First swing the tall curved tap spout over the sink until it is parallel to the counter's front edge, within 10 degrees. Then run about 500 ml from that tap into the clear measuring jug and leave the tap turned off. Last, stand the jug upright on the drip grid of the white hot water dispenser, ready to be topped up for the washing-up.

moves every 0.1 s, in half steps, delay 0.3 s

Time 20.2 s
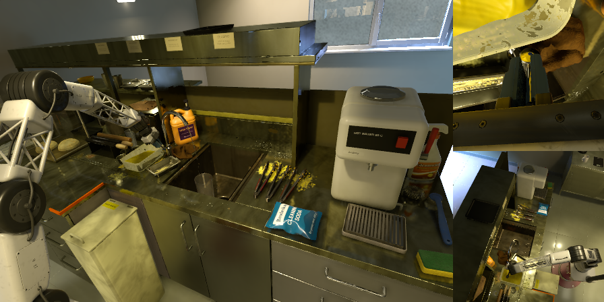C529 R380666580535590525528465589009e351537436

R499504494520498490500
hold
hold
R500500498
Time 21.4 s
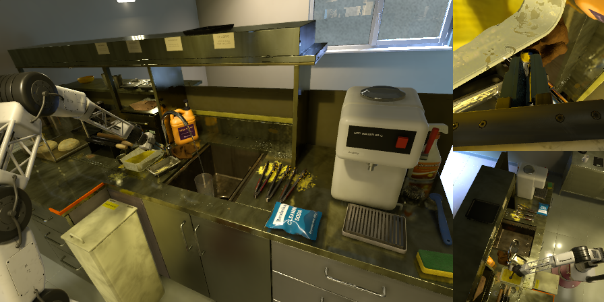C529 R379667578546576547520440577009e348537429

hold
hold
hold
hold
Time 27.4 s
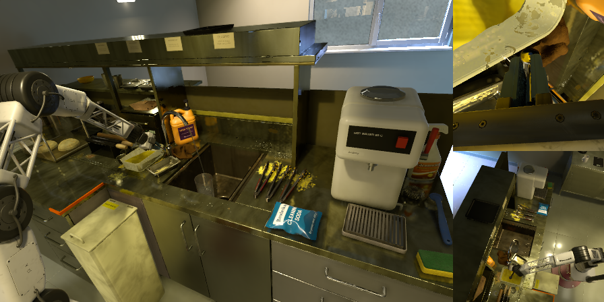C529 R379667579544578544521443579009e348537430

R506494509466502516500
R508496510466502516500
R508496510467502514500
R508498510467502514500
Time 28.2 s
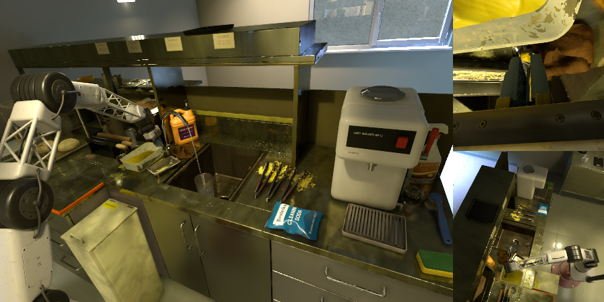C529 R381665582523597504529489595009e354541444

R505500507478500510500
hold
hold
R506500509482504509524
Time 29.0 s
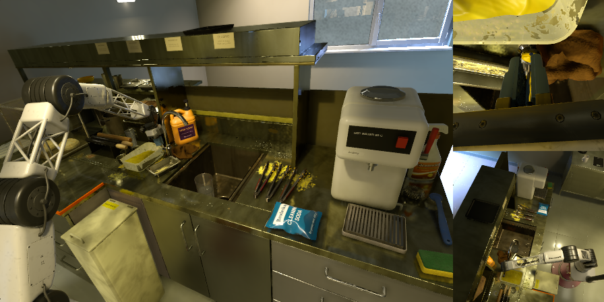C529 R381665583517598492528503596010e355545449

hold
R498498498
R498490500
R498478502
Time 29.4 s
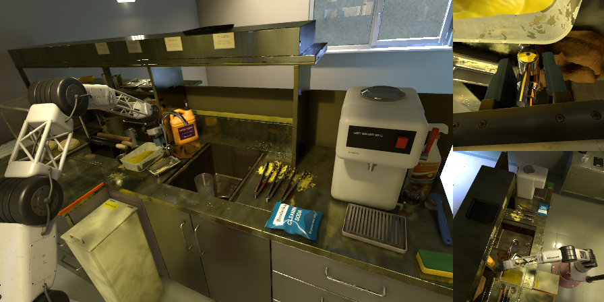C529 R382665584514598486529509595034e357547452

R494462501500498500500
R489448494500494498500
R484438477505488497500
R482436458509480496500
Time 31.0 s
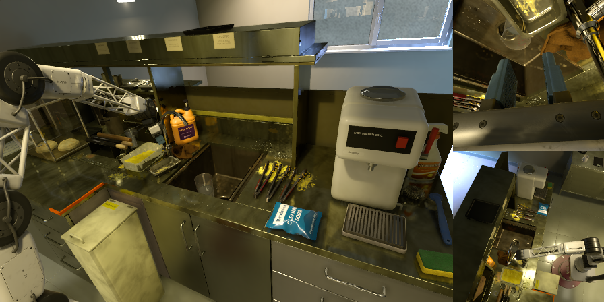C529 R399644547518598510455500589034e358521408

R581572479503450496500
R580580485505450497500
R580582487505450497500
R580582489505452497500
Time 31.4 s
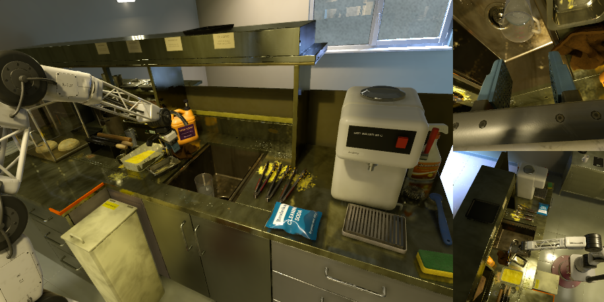C529 R417652538514598517425499567047e364521405

R571588491500456498500
R560594497498458498500
R543598508494464499500e555546565
R530604514490470500500
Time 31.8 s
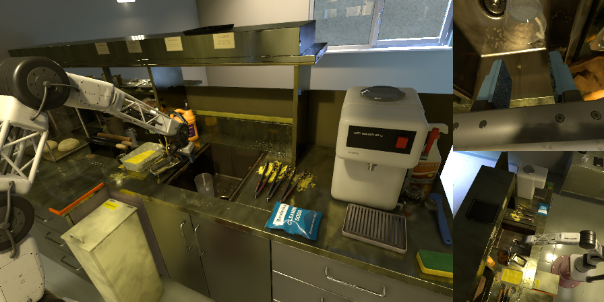C529 R434670534508597524406499535047e375527411

R517598518487476502500
R511584518488482500500
R508562514490488500500
R504538509494492501500
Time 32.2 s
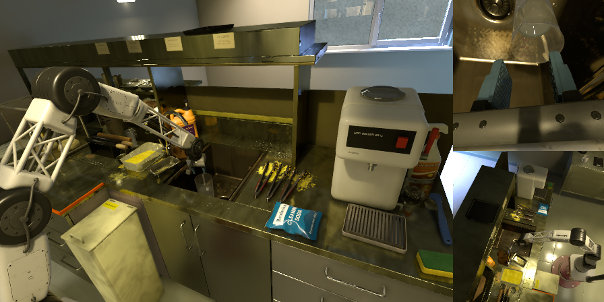C529 R445691535502598521400500509047e387537424

R501518504
hold
hold
hold
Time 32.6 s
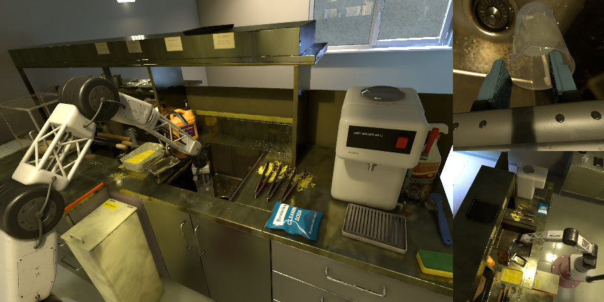C529 R446705538499599514400500498047e392546434

R504500503504500499495
R509502506512500500500
R514504511522502502500
R521504516530502504500
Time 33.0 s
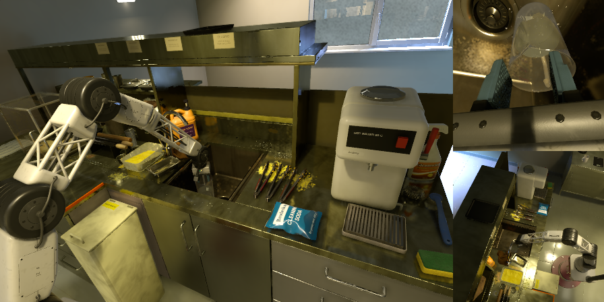C529 R446706539499599514400500498047e393546435

R525504519534500504500
R526504521536500505500
R524510523534502504500
R522516525532502502500
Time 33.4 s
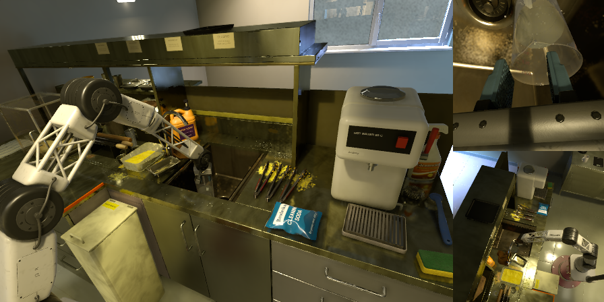C529 R449707541498596528400499499042e395547433

R512526531526500501500
R504538533520500502500
R500542535514500503500
R498538530508500501460
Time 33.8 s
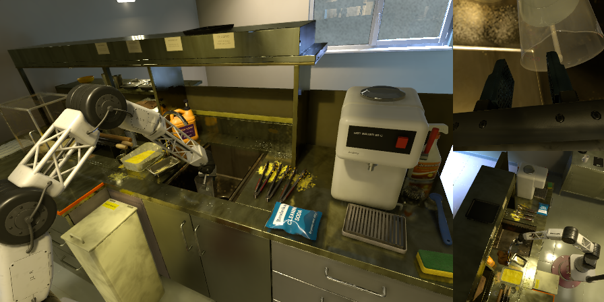C529 R455708546496586551400496499042e398552430

R496526522504500501460
R498516512502500500460
R499508506500500500464
hold
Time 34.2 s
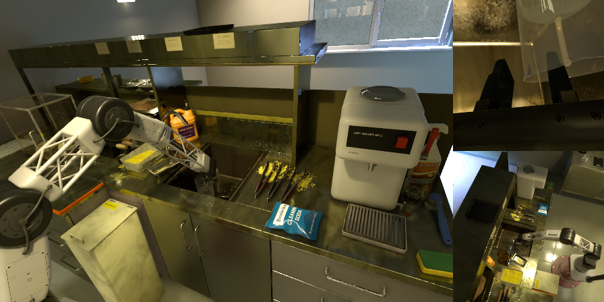C529 R455716553495580559400495498042e400562433

hold
hold
R500502500502500500500
hold
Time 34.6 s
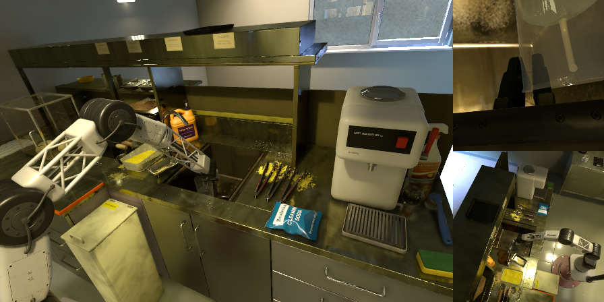C529 R455719555495580560400495498013e400564435

hold
R500496500
R500488500
R502474500
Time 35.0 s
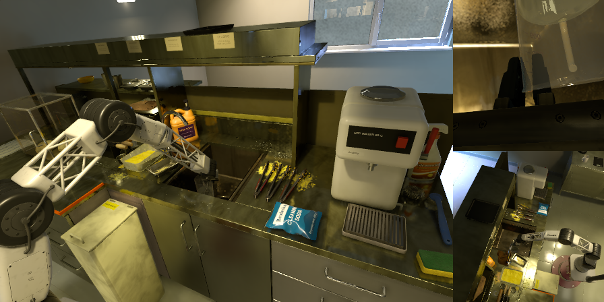C529 R455719555495580560400496498012e400564435

R502460498
R505440495
R509426494
R516414491
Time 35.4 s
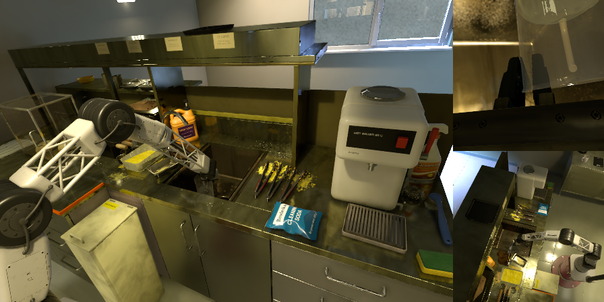C529 R455717555496580560400496498012e399563434

R519408487
R523398486
R526394483
R528390481
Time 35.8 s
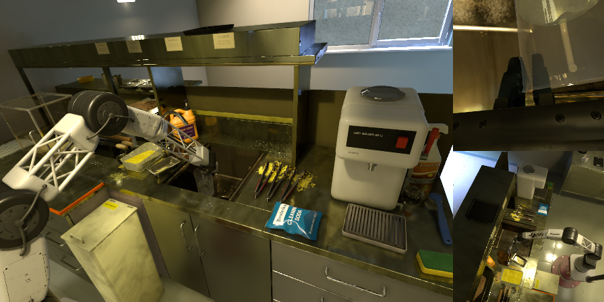C529 R457703553495580560400496498012e397555428

R528392479
R531394475502502502500
R536396470502504502500
R542404463
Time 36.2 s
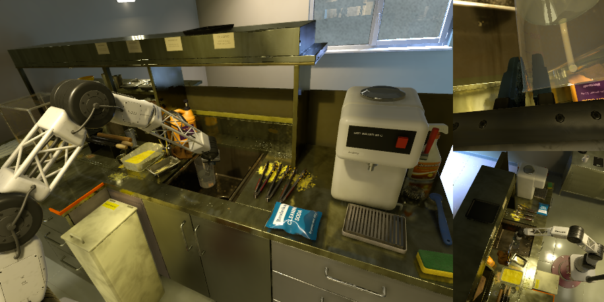C529 R462681549495580560400496498012e394544419

R547410458500506500500
R553418449500508500500
R556422443502508502500
R559426436502510502500
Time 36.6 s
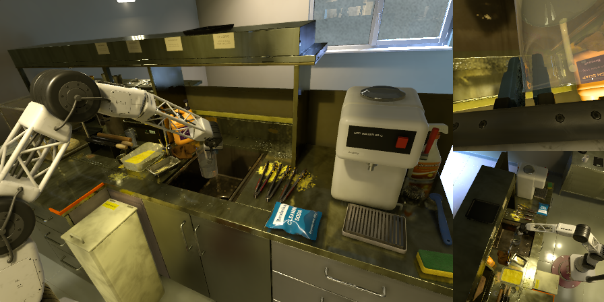C529 R469660543496580560400496499012e392535409

R561430434502510500500
R564440431500510502500
R564448429500510502500
R565462427502510500500
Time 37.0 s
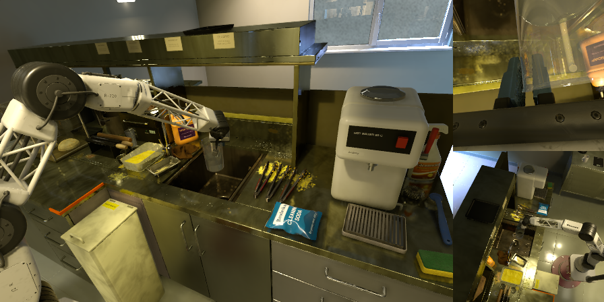C529 R481644531500580560400496505012e390528398

R568470423502512502500
R571482418500512502500
R571488416500512502500
R569496415502512502500
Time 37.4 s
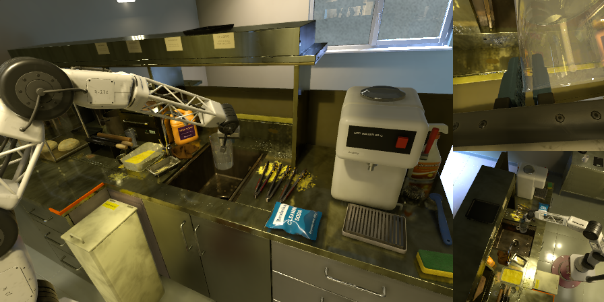C529 R493634518504580560401496511012e390525389

R571496414502510502500
R571498414500510502500
R571498414500512502500
R571498414502512500500
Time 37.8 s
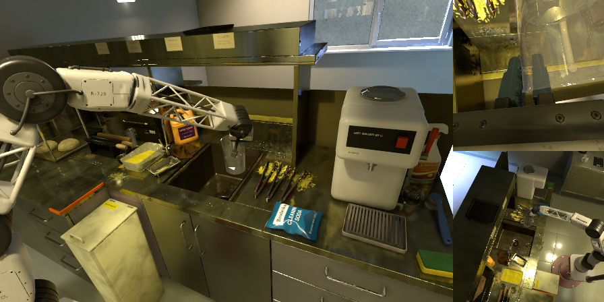C529 R509631498509580559402496521012e393524383

R571498414502512500500
R571498416502512502500
R571498416500512502500
R571498414500510502500
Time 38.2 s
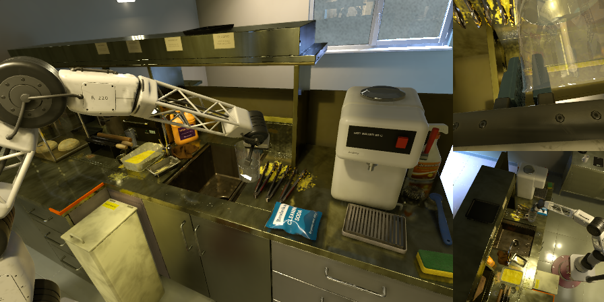C529 R525631479514580559404496528012e397524377

R571498414502510502500
R571498416502512502500
R573498416500512500500e536504480
R577500419500512500500e542506482
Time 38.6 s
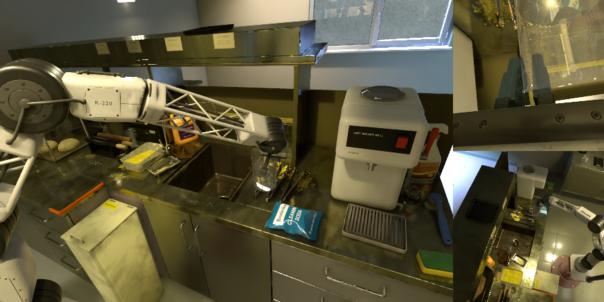C529 R538631463518580557407496535012e403525372

R578502421502512502500
R578500421502512502500
R578500421502512502500
R580502424502510500500
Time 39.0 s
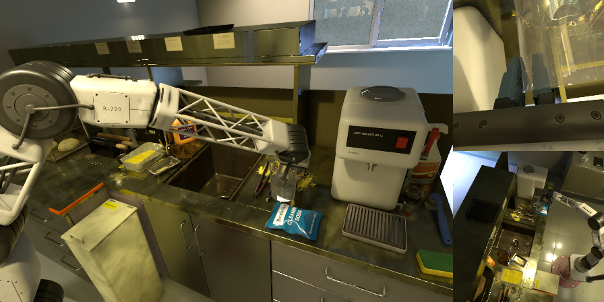C529 R556632443524580555410497544012e410526368

R581504426502510500500
R581504426500512502500
R581504428500512502500
R580508434502510500500
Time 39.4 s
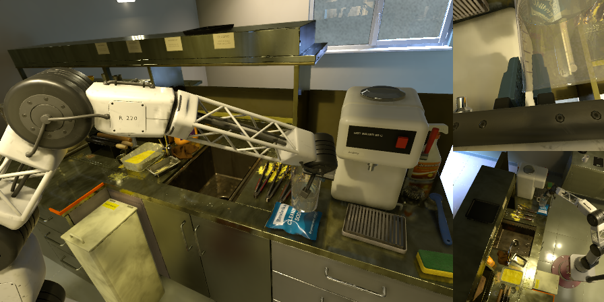C529 R573632426528580553414496551012e420530364

R581512440502508500500
R580514452
R580518462502504502500
R577522480
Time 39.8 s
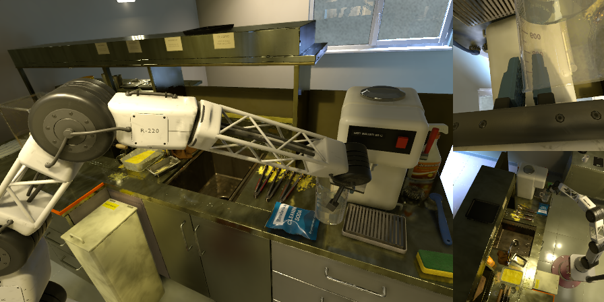C529 R591634410532580551418496558012e432536359

R573522493
R562520506
R552516514
R541512520
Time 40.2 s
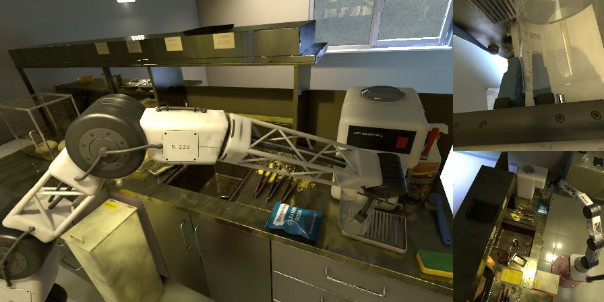C529 R608639402533580550420496560012e445546358

R528508522
R517502518
R510500512
R505498505
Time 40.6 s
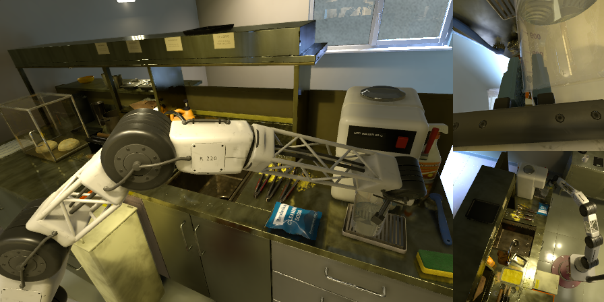C529 R620643405533580550420496560012e456554359

hold
hold
hold
R501500504
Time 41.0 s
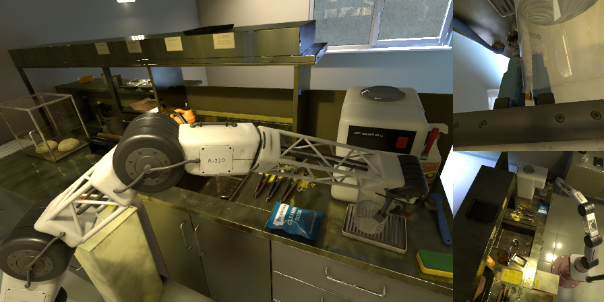C529 R623644407533580550420496560012e458557361

R504504511
R505510515
R505514517
R504514511
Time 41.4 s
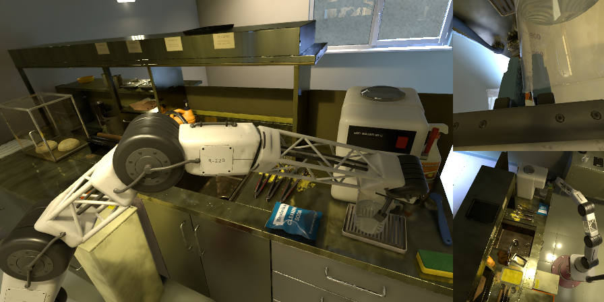C529 R623644408533580550420496560012e459557361

R501510504
R500504500502500502500
hold
hold
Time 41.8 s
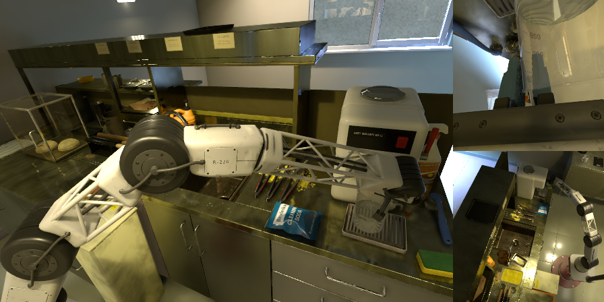C529 R624647411533580550420496560012e460559362

R500504500502500500530
hold
hold
hold
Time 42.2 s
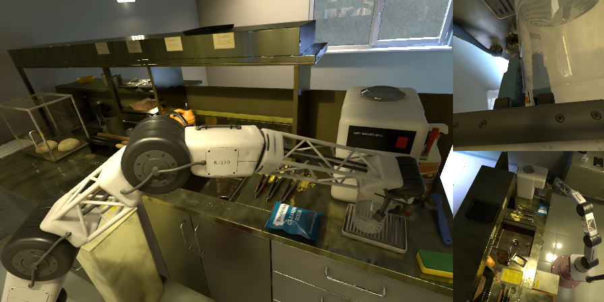C529 R624647411533580550420496560012e461559362

hold
hold
R498496500
R495492495
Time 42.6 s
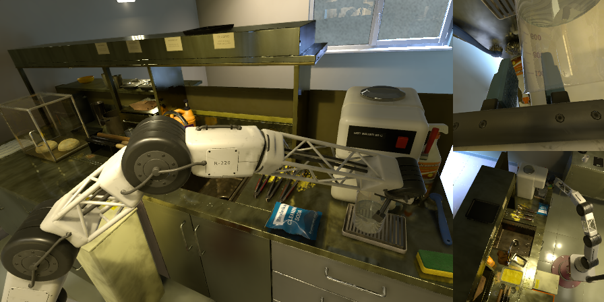C529 R624648411533580550420495560038e461560362

R492482488
R487472481
R483460474
R476452465
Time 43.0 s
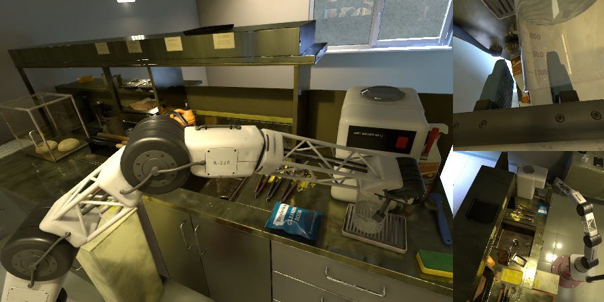C529 R624647410533580550420495560042e460559362

R468450455500500500523
R461454446
R458458443
R458466445
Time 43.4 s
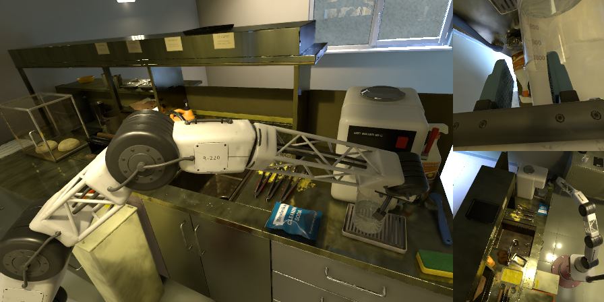C529 R620639405533580551420495560042e455554359

R464476454
R475484469
R485490485
hold
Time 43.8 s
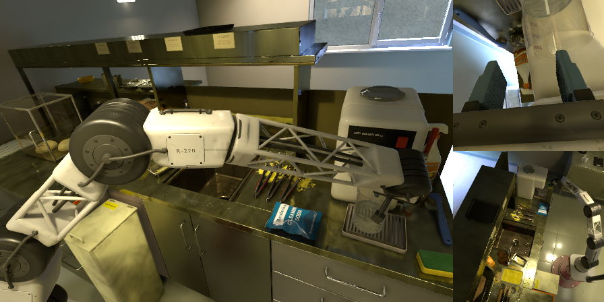C529 R611630393533580551420495560065e446545354

R498500498
hold
hold
hold
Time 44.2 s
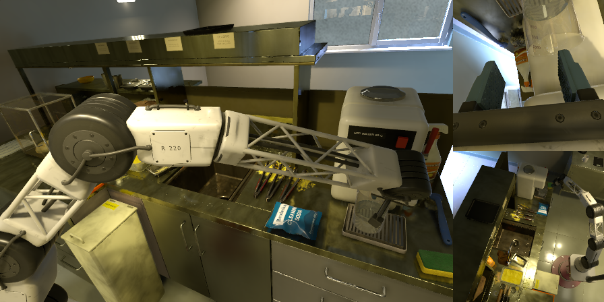C529 R607628389533580551420495560065e442542352

hold
hold
hold
hold
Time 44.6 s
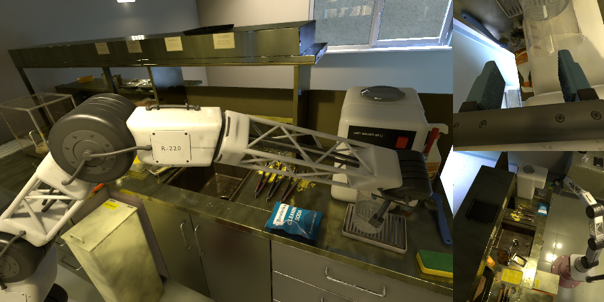C529 R607628389533580551420495560065e442542352

hold
hold
hold
hold
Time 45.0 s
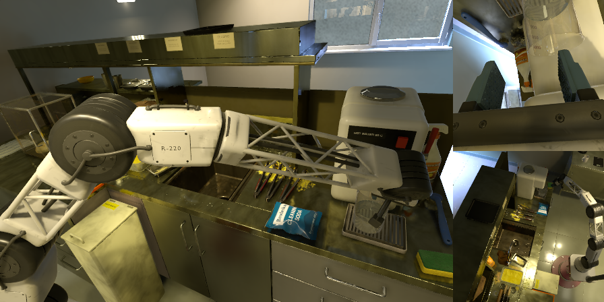C529 R607628389533580551420495560065e442542352

done
